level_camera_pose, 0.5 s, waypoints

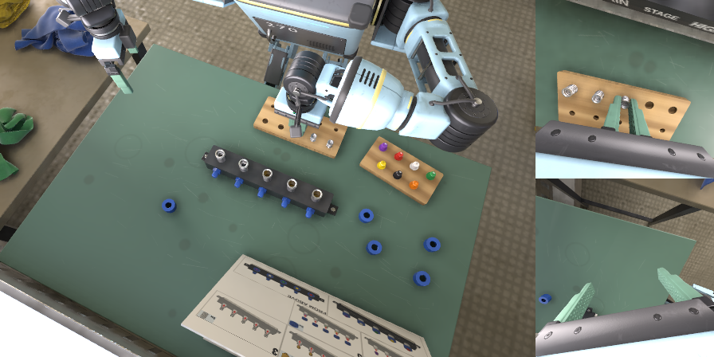R -337 636 534, 0 100 0, -5 0 100, 110. L 67 746 429, 0 100 0, -92 0 40, 15. Base. Camera 1628, -1 93 37, 100 1 0
R416659384500600500495500600110 L517687357500600500408500540015 B500500500

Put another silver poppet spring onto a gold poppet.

L516682357500600499408501540009
